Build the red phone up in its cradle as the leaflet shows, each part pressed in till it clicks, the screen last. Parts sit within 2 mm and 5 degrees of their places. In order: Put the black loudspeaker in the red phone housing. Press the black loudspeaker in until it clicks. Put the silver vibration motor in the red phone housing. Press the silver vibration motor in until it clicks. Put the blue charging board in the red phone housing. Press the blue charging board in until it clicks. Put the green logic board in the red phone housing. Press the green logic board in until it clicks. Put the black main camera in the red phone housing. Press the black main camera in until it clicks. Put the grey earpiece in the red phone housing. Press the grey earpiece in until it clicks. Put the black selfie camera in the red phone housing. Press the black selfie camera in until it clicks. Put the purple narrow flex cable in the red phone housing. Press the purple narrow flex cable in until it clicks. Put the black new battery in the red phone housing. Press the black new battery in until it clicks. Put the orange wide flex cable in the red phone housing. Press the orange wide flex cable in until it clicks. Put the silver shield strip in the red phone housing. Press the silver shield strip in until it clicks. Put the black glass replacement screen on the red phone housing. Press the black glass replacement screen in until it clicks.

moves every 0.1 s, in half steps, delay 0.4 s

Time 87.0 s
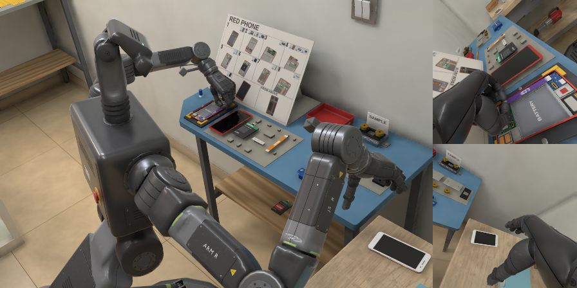C537 R559686441500600500589500546096t515488623i521606624m504606625r487607622l472604602e501684377 L477746629507599493433510573000t518465606i519446608m507456566r490459560l479459554e392690620

Li500497500
Lt501500500i499497500
L499496497t500501500i499496500
L498488493t500507501i499490500m500500504r500500502l500500502
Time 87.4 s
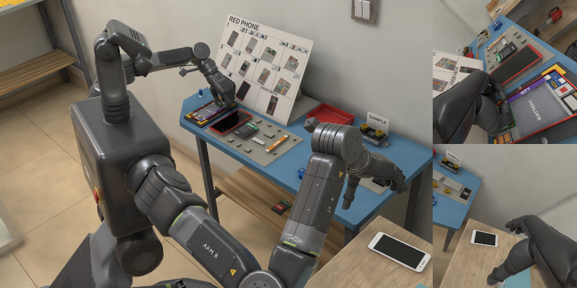C537 R559686441500600500589500546096t515488623i521606624m504606625r487607622l472604602e501684377 L477746629507599493433510573002t517467606i519444607m507456566r490459560l479459554e392690620

L497478486t498512501i498486500m500500506r500500503l500500503
L491474471t497514502i497483501r500500504
L488478455502500501500t498517508i498485508m499500504
L485486448t497512508i498489508r500500502l500500502
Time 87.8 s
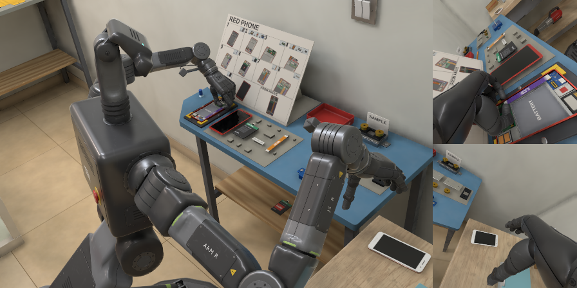C537 R559686441500600500589500546096t515488623i521606624m504606625r487607622l472604602e501684377 L477746629507599493433510573005t518468606i518440607m507456566r490459560l479459554e392690620

L487494447i499494506m500500502r500500502
L488500457499500502500m500500501
L492502469t500501501r500501501l500501501
L495500483t501500500r500501501
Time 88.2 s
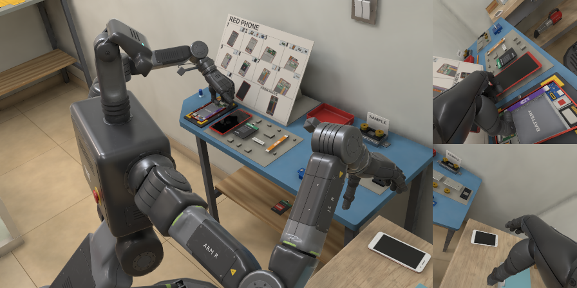C537 R559686441500600500589500546096t515488623i521606624m504606625r487607622l472604602e501684377 L476742623507600494433509573033t515486612i516420613m506456573r490459564l479459557e386687620

L498498493500500500500
Lt501500500l501501501
hold
hold
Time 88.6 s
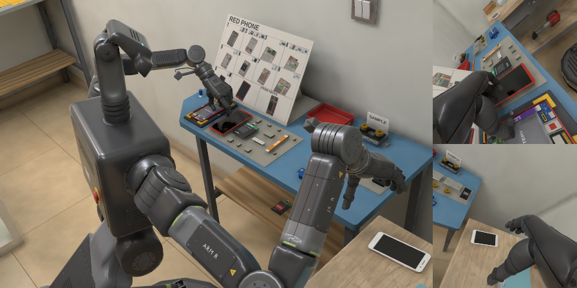C537 R559686441500600500589500546096t515488623i521606624m504606625r487607622l472604602e501684377 L474742615506600494433508573040t514491615i515416616m506456574r490460565l478460558e383686619

hold
L500506500
L497514501
L495524502
L493530502
L494530500
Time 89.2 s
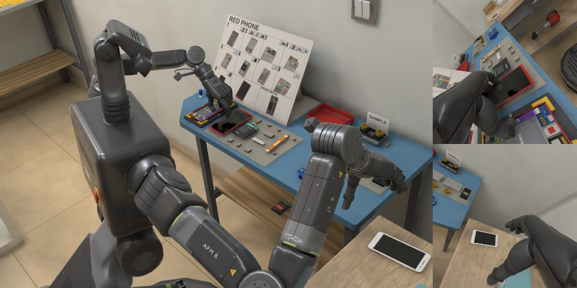C537 R559686441500600500589500546096t515488623i521606624m504606625r487607622l472604602e501684377 L474742615506600494433508573039t515491615i515416616m506456574r490460566l479461560e383686619

L496528499
L498526499497500501500t501504502
Lt502505503
hold
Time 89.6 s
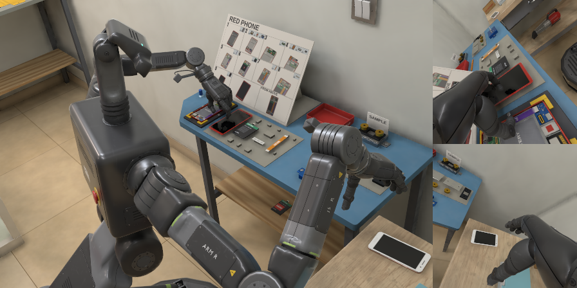C537 R559686440500600500589500546096t515488623i521606624m504606625r487607622l472604602e501683377 L473744615506600495432508573037t514488614i515416616m506456574r490460566l479461560e383687619

L499514497t502500499i501502498
L501496498497502501500t502493499i501508499m500500499r500500499l500500499
L512480485497502503500t503484497i502517497m500500497r500500497l500500498e514494503
L535470462499502502500t503476494i503523493l500500497e524492504
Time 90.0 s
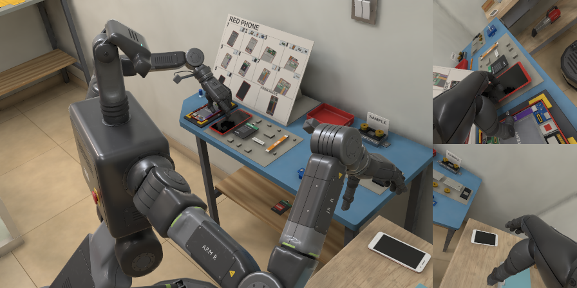C537 R559686440500600500589500546096t515488623i521606624m504606625r487607622l472604602e501684377 L473744615506600497432506573037t514488613i515416616m506456574r490460566l479461560e383687619

L551474440t501483495i502517494m500500497r500500497l501500497e541504504
L562486429504500501500t499512499i498487498m500500503r500500502l500500502e554514503
L564496427503500503500t499514498i498485498m500500502l500500502e561518501
L562502429503500503500t499517502i498483501m500500502r500500502l500500503e564516500
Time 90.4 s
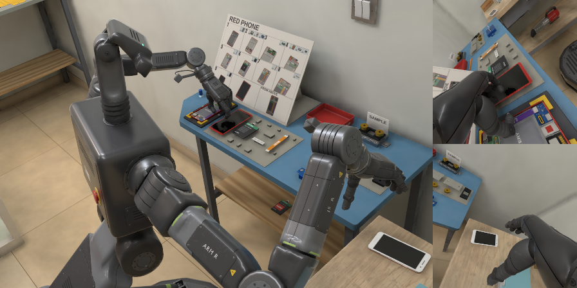C537 R559686441500600500589500546096t515488623i521606624m504606625r487607622l472604602e501683377 L475742613504600496432506573021t516479611i516428614m506456572r491460564l479461558e385686620

L554506439503502503500m500500501r499499501
L544504450504502501500
L529504466504500501500
Lt500501500
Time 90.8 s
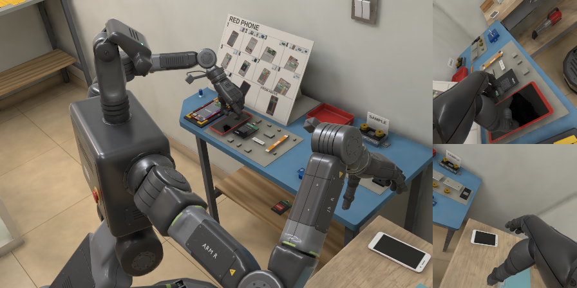C537 R559686440500600500589500546096t515488623i521606624m504606625r487607622l472604602e501683377 L487740600502600498433503574025t516481608i516425609m506456573r491460565l479461559e397689620

hold
hold
hold
L498498499
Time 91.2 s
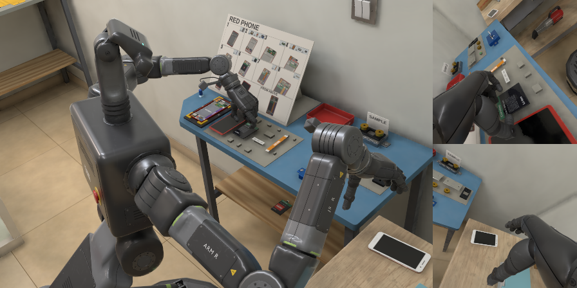C537 R559686440500600500589500546096t515488623i521606624m504606625r487607622l472604602e501683377 L495741591500600500433500574033t515486610i515420611m506456574r490460566l479461560e405691619

L497504497498502499500
L494516494499502497500
L494522494499502497500
L495520496
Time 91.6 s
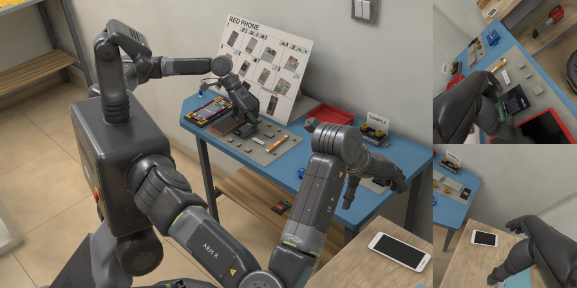C537 R559686441500600500589500546096t515488623i521606624m504606625r487607622l472604602e501683377 L495741591500600500433500574034t515487610i515420611m506456574r490460566l479461560e405691619

L496514499
L498510499
hold
hold
